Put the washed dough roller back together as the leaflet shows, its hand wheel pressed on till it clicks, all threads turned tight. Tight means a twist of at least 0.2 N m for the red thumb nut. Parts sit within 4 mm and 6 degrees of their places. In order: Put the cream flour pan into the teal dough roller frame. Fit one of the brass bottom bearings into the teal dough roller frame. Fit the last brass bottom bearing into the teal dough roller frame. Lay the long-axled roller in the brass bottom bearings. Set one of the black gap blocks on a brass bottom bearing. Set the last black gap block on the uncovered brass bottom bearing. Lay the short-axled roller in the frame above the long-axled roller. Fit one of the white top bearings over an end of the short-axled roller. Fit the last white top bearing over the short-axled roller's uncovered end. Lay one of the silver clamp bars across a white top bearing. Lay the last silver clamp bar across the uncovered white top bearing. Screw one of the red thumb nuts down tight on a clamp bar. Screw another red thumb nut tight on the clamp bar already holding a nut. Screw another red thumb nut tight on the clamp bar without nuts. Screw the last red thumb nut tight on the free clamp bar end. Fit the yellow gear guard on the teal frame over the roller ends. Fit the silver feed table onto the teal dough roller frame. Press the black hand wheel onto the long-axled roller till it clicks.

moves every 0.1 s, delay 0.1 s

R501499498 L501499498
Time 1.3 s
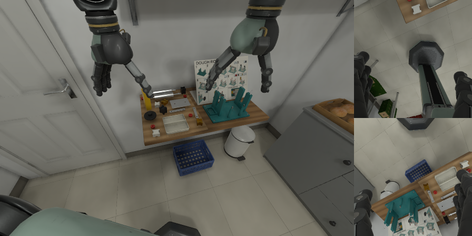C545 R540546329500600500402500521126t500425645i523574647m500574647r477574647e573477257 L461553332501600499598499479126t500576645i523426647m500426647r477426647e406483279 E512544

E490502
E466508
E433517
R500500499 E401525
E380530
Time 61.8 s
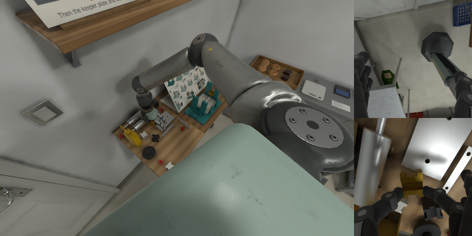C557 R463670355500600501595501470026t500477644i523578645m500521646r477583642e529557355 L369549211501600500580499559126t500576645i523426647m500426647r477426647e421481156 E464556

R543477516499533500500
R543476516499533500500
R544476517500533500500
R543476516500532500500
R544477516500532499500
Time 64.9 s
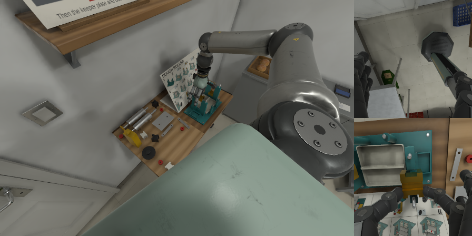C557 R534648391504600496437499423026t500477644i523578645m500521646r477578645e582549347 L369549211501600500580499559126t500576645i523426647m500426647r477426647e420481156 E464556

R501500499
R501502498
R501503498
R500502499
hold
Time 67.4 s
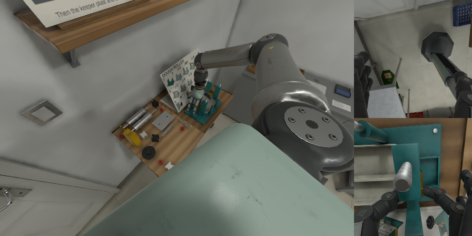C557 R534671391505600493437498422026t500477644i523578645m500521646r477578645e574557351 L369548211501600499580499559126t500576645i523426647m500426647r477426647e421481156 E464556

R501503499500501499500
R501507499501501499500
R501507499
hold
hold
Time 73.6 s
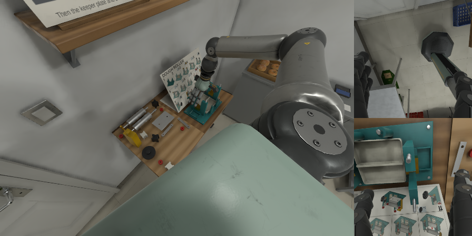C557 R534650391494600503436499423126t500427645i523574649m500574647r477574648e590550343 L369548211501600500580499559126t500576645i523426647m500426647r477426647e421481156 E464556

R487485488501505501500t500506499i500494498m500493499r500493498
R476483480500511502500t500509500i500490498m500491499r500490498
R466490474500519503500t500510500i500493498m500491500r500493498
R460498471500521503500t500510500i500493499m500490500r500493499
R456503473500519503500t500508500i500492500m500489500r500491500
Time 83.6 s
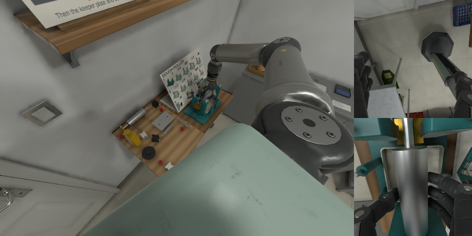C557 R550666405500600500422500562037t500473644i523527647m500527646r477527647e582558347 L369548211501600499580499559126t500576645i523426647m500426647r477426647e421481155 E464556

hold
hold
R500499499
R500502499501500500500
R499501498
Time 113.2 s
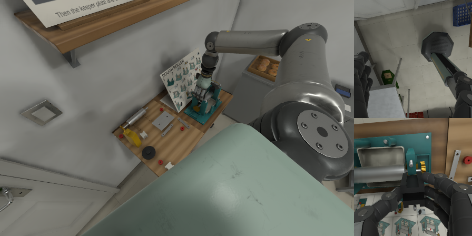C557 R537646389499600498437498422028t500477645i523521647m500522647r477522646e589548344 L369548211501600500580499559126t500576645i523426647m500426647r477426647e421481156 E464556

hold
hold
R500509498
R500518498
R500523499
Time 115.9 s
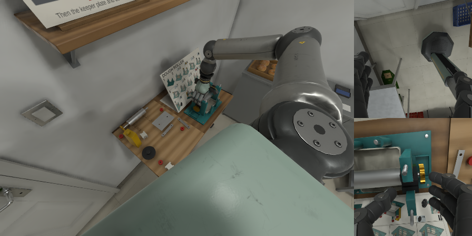C557 R534652387498600499434498425051t500465645i523533647m500533647r477533646e588550344 L369548211501600499580499559126t500576645i523426647m500426647r477426647e421481156 E464556

R455493475501520503500m500501500r500501500e483497508
R450502477501521504500e477497512
R449507482501520504500
R449511487501522504500
R449514490501525505500
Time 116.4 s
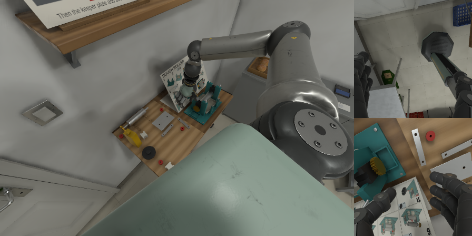C557 R510648376493600504412496452053t500464645i523534647m500534647r477534646e579549349 L369549211501600499580499559126t500576645i523426647m500426647r477426647e421481156 E464556

R449515493501524506500
R450516495501522506500
R449517496500522506500
R449516497500521506500e455513506
R448516496500521506500
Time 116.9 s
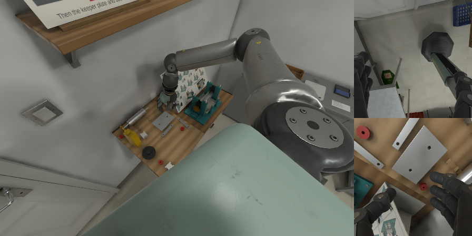C557 R478658372486599509401486499053t500464645i523534647m500534647r477534646e553557356 L369549211501600500580499559126t500576645i523426647m500426647r477426647e421481156 E464556

R448516496500521506500
R450516496500520506500
R450516496499520507500
R450516496499523508500
R451516497499523508500
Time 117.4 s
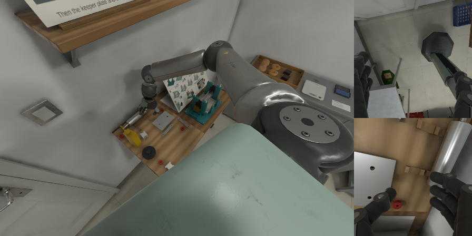C557 R452666370480597514409477534053t500464645i523534647m500534647r477534646e534565354 L369548211501600500580499559126t500576645i523426647m500426647r477426647e422481156 E464556

R455518497499518507500e459520485
R463518498499512505500e464515485
R479511499500506503500
hold
hold
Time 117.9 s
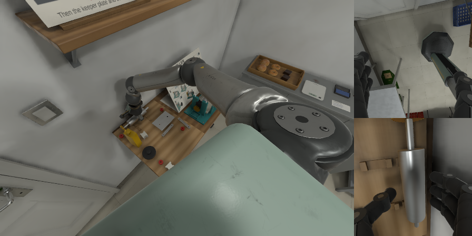C557 R430676369476595518425470559053t500464645i523534647m500534647r477534646e516575348 L369548211501600500580499559126t500576645i523426647m500426647r477426647e422481156 E464556

hold
hold
hold
R501500500
hold
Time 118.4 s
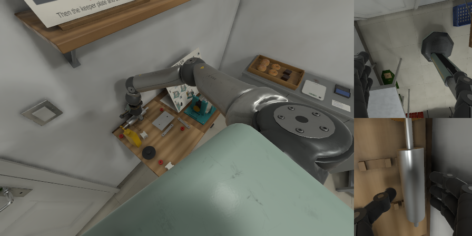C557 R430675369475595519425469559053t500464645i523534647m500534647r477534646e516575348 L369548211501600500580499559126t500576645i523426647m500426647r477426647e421481156 E464556

hold
hold
hold
R500508503
R498517506499500501500
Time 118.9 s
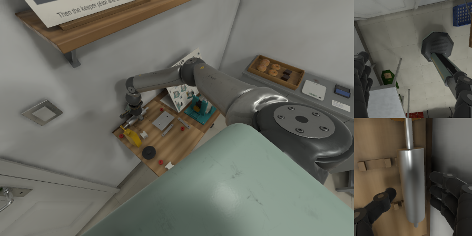C557 R430677370476595519425469559053t500464645i523534647m500534647r477534646e515576347 L369548211501600500580499559126t500576645i523426647m500426647r477426647e421481156 E464556

R497518504
R498514503
R499508501
hold
hold
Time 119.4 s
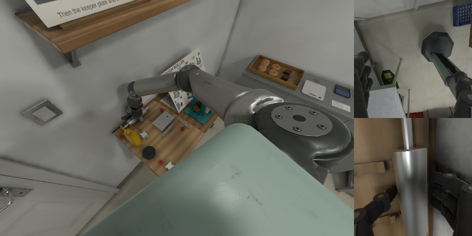C557 R428684371475595518425469559053t500464645i523534647m500534647r477534646e513580345 L369548211501600500580499559126t500576645i523426647m500426647r477426647e422481156 E464556

hold
Rt500502500i500498500m500498500r500498500
Rt500505500i500495500m500495500r500495500
hold
Rt500505500i500495500m500495500r500495500
Rt500505500i500495500m500495500r500495500
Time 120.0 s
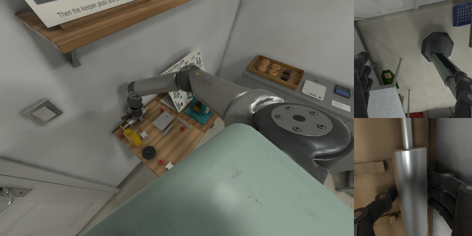C557 R428684371475595518425469559045t500468645i523530647m500530647r477530646e513580345 L369548211501600500580499559126t500576645i523426647m500426647r477426647e422481156 E464556

Rt500505500i500495500m500495500r500495500
Rt500499500i500495500m500495500r500495500
Rt500507498i500496499m500496499r500497499
Rt500522493i500489497m500490497r500490497
Rt500535485i500483494m500483494r500484495
Rt500538482i500481493m500481493r500482494
Ri500480493m500480493r500480494
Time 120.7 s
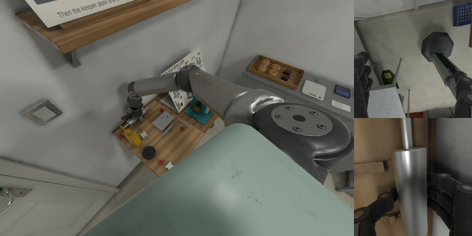C557 R428684371475595518425469559037t500471645i523526647m500526647r477526646e513580344 L369548211501600500580499559126t500576645i523426647m500426647r477426647e422481156 E464556

Rt500536483i500479493
hold
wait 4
R503495499
R510481498
R518465497
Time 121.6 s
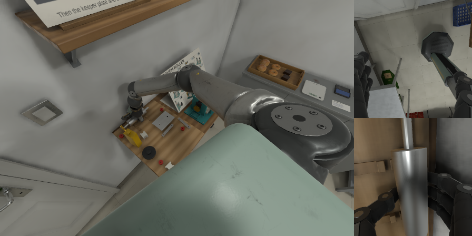C557 R429683371475595518425469559036t500472644i523526646m500526646r477526646e513580344 L369548211501600500580499559126t500576645i523426647m500426647r477426647e422481156 E464556

R531460496499501499500e531475518
R543462493497501497500
R548466492497500497500
R549469492497500497500
R550471492498500497500
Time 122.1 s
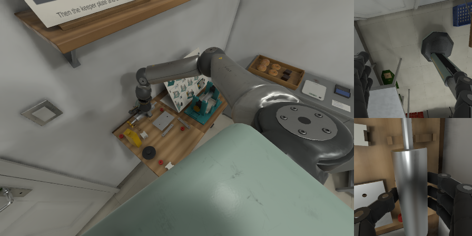C557 R451664368479597515425474561036t500472644i523526646m500526646r477526646e537567354 L369548211501600500580499559126t500576645i523426647m500426647r477426647e422481156 E464556

R549470492498500497500
R549470492497500497500
R549471492497500497500e539482499
R549471492498500497500e539483496
R549471493498500497500e538483494
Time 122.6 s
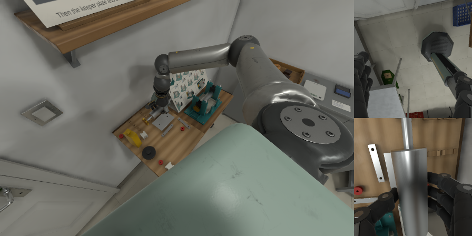C557 R475651364483598512424480561036t500472644i523526646m500526646r477526646e556560355 L369548211501600500580499559126t500576645i523426647m500426647r477426647e421481156 E464556

R550473496497500496500e538484492
R551475501497500496500e538488489
R550479510497500497500e537490487
R550486518497500497500e534493486
R546491527498500497500e526495488
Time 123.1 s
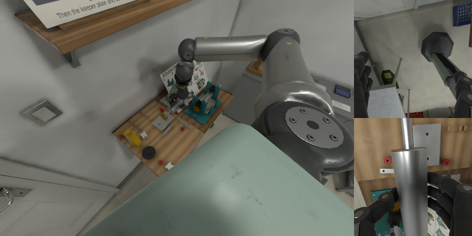C557 R505639368490599507423488562036t500472644i523526646m500526646r477526646e582553347 L369548211501600500580499559126t500576645i523426647m500426647r477426647e421481156 E464556

R544495532498500497500e519496491
R542497534498500497500e513499494
R542497534498500497500e510498495
R543496534499501497500e507498497
R541496533499501497500e501495499 Le498500500
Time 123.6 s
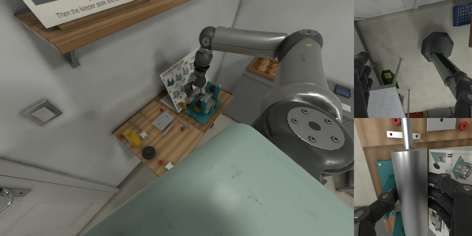C557 R528639387495600503422494563036t500472644i523526646m500526646r477526646e591552343 L369548211501600499580499559126t500576645i523426647m500426647r477426647e421481156 E464556

R542499534498500496500e495491503
R540503533498500496500e490489506
R534514528e488493506
R526526521500500498500e488503507
R515531511e488509507
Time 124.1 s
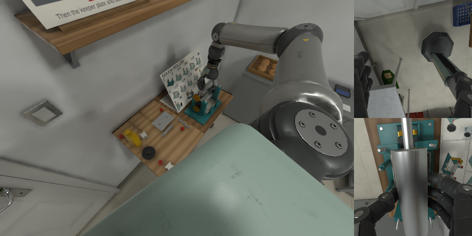C557 R549646404500600500422500563036t500472644i523526646m500526646r477526646e586549345 L369548211501600500580499559126t500576645i523426647m500426647r477426647e420481155 E464556

R504528502
R499515498
hold
hold
hold
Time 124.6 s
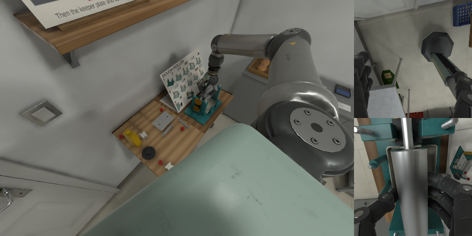C557 R550655405500600500422500563036t500472644i523526646m500526646r477526646e584552346 L369548211501600499580499559126t500576645i523426647m500426647r477426647e420481155 E464556

hold
hold
R499496498
R498496497
hold
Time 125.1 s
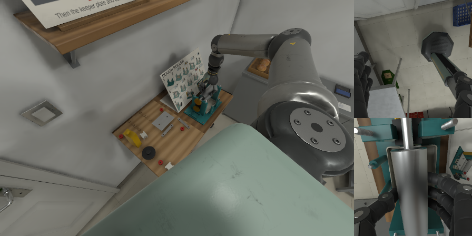C557 R550655405500600500422500563036t500472644i523526646m500526646r477526646e584552346 L369548211501600499580499559126t500576645i523426647m500426647r477426647e420481155 E464556

hold
hold
Rt500535484m500479493r500479493
R500497498
R500500498
R500502498
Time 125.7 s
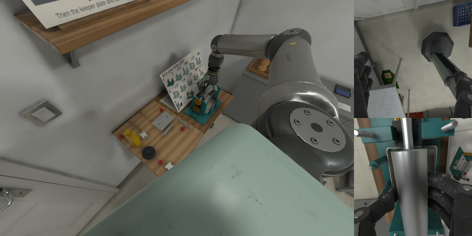C557 R549655405500600500422500563036t500472644i523526646m500526646r477526646e584552346 L369548211501600499580499559126t500576645i523426647m500426647r477426647e420481155 E464556

R500500497
R500499497
R500500498
R500500498
hold
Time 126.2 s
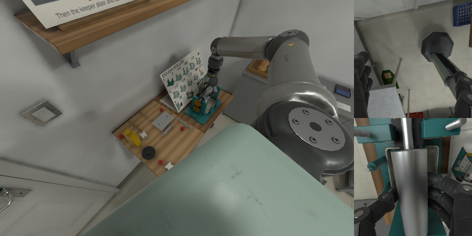C557 R550658405501600500422500563036t500472644i523526646m500526646r477526646e584553346 L369548211501600499580499559126t500576645i523426647m500426647r477426647e420481155 E464556

hold
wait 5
R500501498
R500505498
R500506498
R499504499
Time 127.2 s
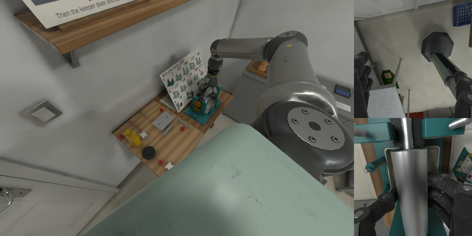C557 R550661405500600500422500563036t500472644i523526646m500526646r477526646e583555347 L369548211501600499580499559126t500576645i523426647m500426647r477426647e420481155 E464556

R499501499
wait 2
R500498498
R500500498t500527490i500484495m500484495r500484495
Rt500510498i500494499m500494499r500494499
R500500498500499500500t500499500i500501500m500501500r500501500
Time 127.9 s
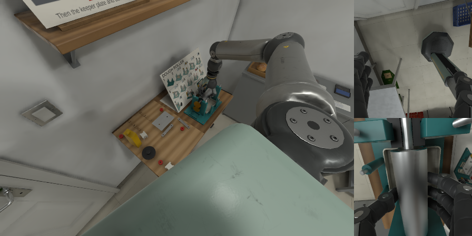C557 R550662405500600500422500563036t500472644i523526646m500526646r477526646e582555347 L369548211501600499580499559126t500576645i523426647m500426647r477426647e420481156 E464556

hold
R501500498500500500500i500501500m500501500r500501500
R501500498t500500499m500501500r500501500
Rt500498500i500503500m500503500r500503500
Rt500493500i500507500m500507500r500507500
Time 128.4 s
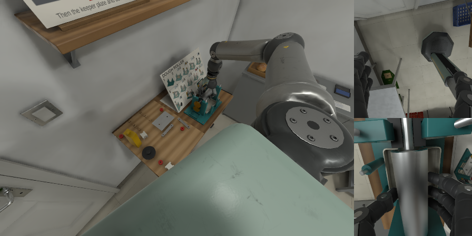C557 R550663405500600500422500562041t500470644i523528647m500528647r477528647e582555347 L369548211501600500581499559126t500576645i523426647m500426647r477426647e420481156 E464556

R501498498i500506500m500506500r500506500
Rt500495501
R500496499t500498501
R500481499
R499464497
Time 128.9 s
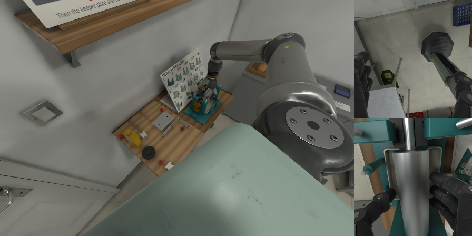C557 R550661405500600500422500562053t500464645i523534647m500534647r477534647e584554347 L369548211501600500580499559126t500576645i523426647m500426647r477426647e420481156 E464556

R495456488
R490459478499496500500
R486470472499483499500e511489494
R484485468499470499500e507492495
R480495462499465499500e506497496
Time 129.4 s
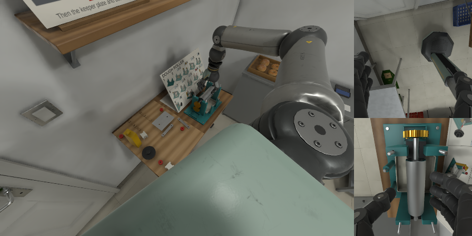C556 R545643396501600500412501548053t500464645i523534647m500534647r477534647e591548343 L369549211501600500580499559126t500576645i523426647m500426647r477426647e420481156 E464556

R477499456498465500500e506499496
R475499452498465500500
R475498452499465500500
R475499452499466500500
R475500451498466500500
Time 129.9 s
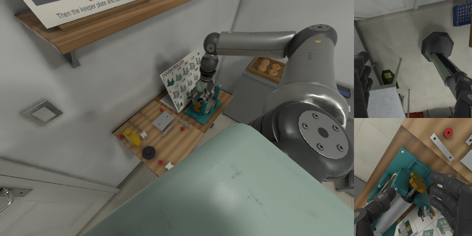C557 R534642374502600499401502489053t500464645i523534647m500534647r477534647e594548341 L369548211501600499580499559126t500576645i523426647m500426647r477426647e420481156 E464556

R475501452498466500500
R475503453498466500500e483495511
R476507454498466501500
R476511454497465501500
R477515455497465500500
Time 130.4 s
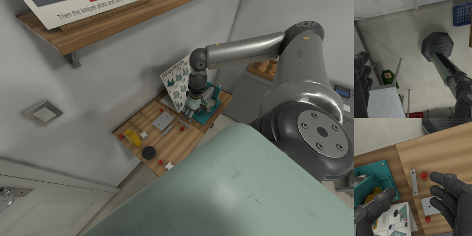C557 R520644348503600498428501430053t500464645i523534647m500534647r477534647e586547346 L369549211501600499580499559126t500576645i523426647m500426647r477426647e420481156 E464556

R477518456498465501500
R477521457498466501500e456507515
R478522457498466501500
R478521458498466501500
R478521457497466501500
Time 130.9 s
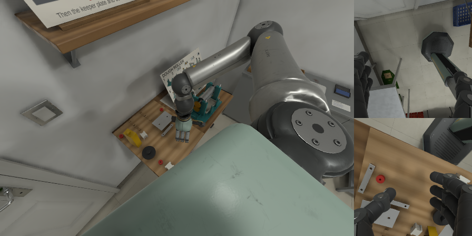C557 R507654324505600497487497401053t500464645i523534647m500534647r477534647e564551354 L369548211501600500581499559126t500576645i523426647m500426647r477426647e421481156 E464556

R478522457497466501500
R478522458497465502500
R480519462497464502500e448518494
R483517466498466502500e453515492
R485519470498475501500
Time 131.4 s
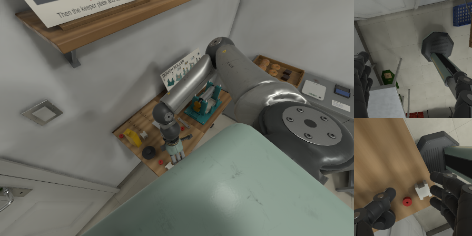C556 R494667302506600495552492415053t500464645i523534647m500534647r477534647e534562355 L369548211501600500580499559126t500576645i523426647m500426647r477426647e421481156 E464556

R487520474499486501500
R493512485499494501500
R499503495
hold
R502500500
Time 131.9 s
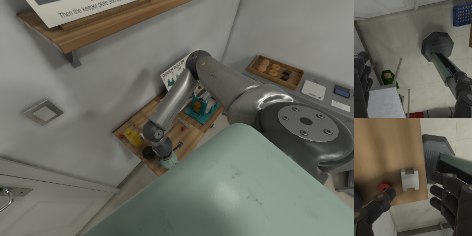C556 R489674291507600494573491432053t500464645i523534647m500534647r477534647e520570351 L369549211501600500580499559126t500576645i523426647m500426647r477426647e421481156 E464556

R501502500t500502500i500498500m500498500r500498500
R501510501t500505500i500495500m500495500r500495500
R501519501500501500500t500505500
R501520501t500505499i500498500m500498500r500498500
R501516500t500516496i500492499m500492499r500492499
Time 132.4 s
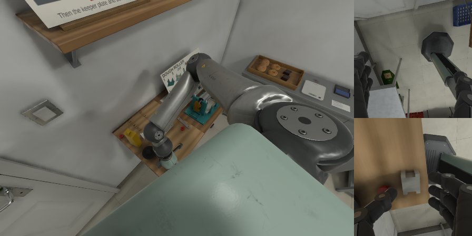C556 R489680291507600494572491431046t500467645i523531647m500531647r477530647e521574350 L369549211501600500580499559126t500576645i523426647m500426647r477426647e421481156 E464556

R502509500t500502500i500499500m500499500r500499500
R502502500
Rm500502500
Ri500501500m500501500
Rt500498500
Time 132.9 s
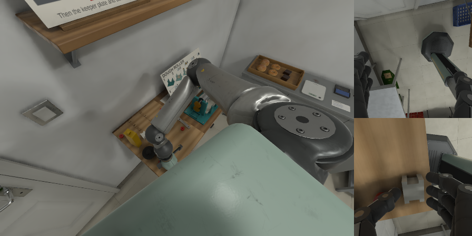C556 R489683291506600494572491431041t500471645i523529647m500529646r477529647e521576349 L369549211501600500580499559126t500576645i523426647m500426647r477426647e421481156 E464556

hold
R502500500
R502501501
R502501501
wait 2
Rr500499500
Rt500504500i500496500m500496500r500496500
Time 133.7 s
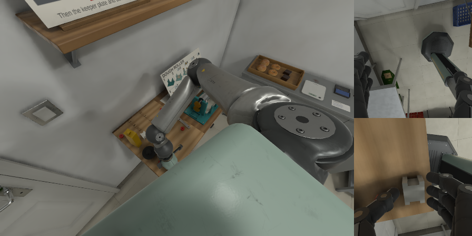C556 R489684292506600494572491431042t500469645i523529646m500529646r477529647e522576349 L369549211501600500580499559126t500576645i523426647m500426647r477426647e421481156 E464556

Rt500505500i500495500m500495500r500495500
Rr500495500
Rt500505500i500495500m500495500r500495500
Rt500505500i500495500m500495500r500495500
Ri500495500m500495500r500495500
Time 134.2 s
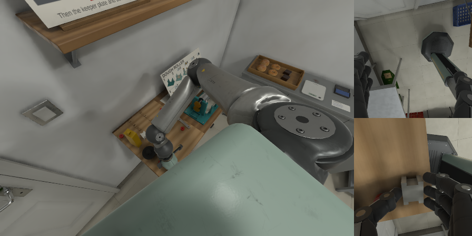C556 R489684292506600494572491431031t500475645i523523646m500523647r477523647e522576350 L369549211501600500580499559126t500576645i523426647m500426647r477426647e421481156 E464556

Rt500499500i500495500m500501500r500500499
Rt500502500i500499500m500499500r500499500
Rt500509498i500498499m500496499r500496499
Rt500514495i500496498m500493498r500494498
Rt500513496r500494498
Ri500495498m500492498r500493498
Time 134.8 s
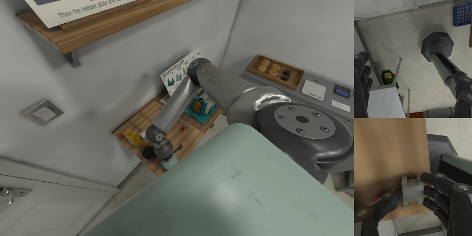C556 R489684292506600494572491431028t500477645i523520646m500523647r477521646e522576349 L369549211501600500580499559126t500576645i523426647m500426647r477426647e421481156 E464556

Ri500496499
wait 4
R502499500
R504488504
R506473511
R509470519500504501500e521472512
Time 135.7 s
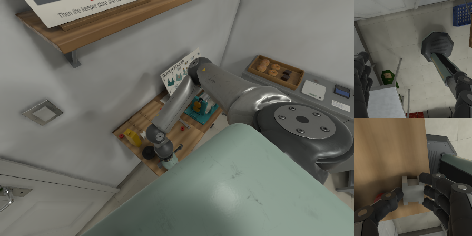C556 R489682292506600494572491431028t500477645i523518646m500523647r477521646e523575350 L369549211501600500580499559126t500576645i523426647m500426647r477426647e421481156 E464556

R513475526501510501500i500499500m500491497
R516478534501514500500
R518478540500515500500
R519478543500514500500
R519479543501514500500
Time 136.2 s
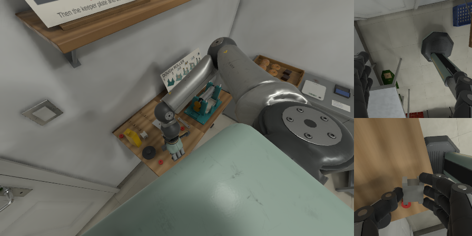C556 R497666311504600494555492417028t500477645i523518646m500523647r477521646e548558356 L369548211501600500580499559126t500576645i523426647m500426647r477426647e421481156 E464556

R519478544501514500500
R519478543500513500500
R518478544500513500500e540482491
R519479544501514500500e534484490
R519479544501514500500
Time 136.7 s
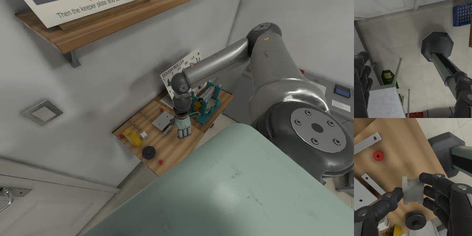C557 R506656333502600493535493407028t500477645i523518646m500523647r477521646e568550353 L369548211501600500580499559126t500576645i523426647m500426647r477426647e421481156 E464556

R519478544500514500500
R519478544500514500500
R519479543501514500500
R520481544501514500500
R523484544500514500500
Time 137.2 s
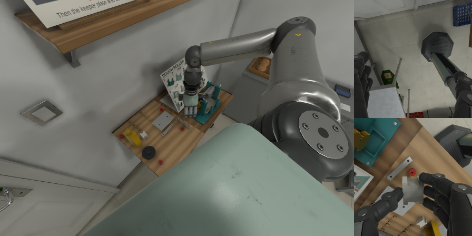C557 R516644358500600493508494401028t500477645i523518646m500523647r477521646e583546347 L369548211501600500580499559126t500576645i523426647m500426647r477426647e421481156 E464556

R526488542500514500500e508495495
R529492541501513499500
R532495542501513499500
R532498540500514500500t500512496i500498500r500493498
R533499539500514500500t500514495i500497499m500490497r500492498
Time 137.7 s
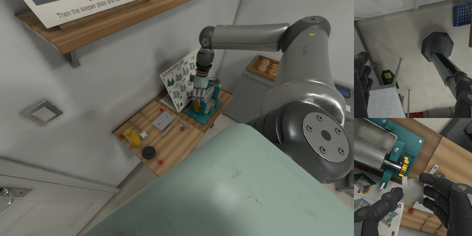C557 R533638384498600493479493402028t500477645i523518646m500523647r477521646e588545344 L369548211501600500580499559126t500576645i523426647m500426647r477426647e420481156 E464556

R534499540500514500500
R533499540500514500500t500516495i500497499m500489497r500491498
R533499540500514500500e482497509
R534499540500514499500
R533499540501514499500m500488497r500490497
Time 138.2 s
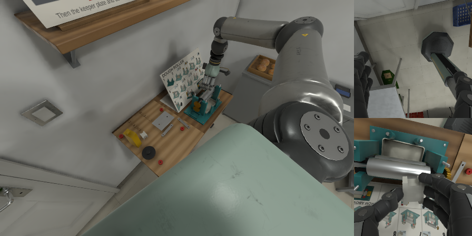C557 R549638404496600492457491410028t500478645i523517646m500523647r477521647e584545346 L369548211501600500580499559126t500576645i523426647m500426647r477426647e420481156 E464556

R531503535500514499500
R527507529500512499500e455514516
R519512521501508500500e458520512
R511519513501503500500e467525507
R505517505
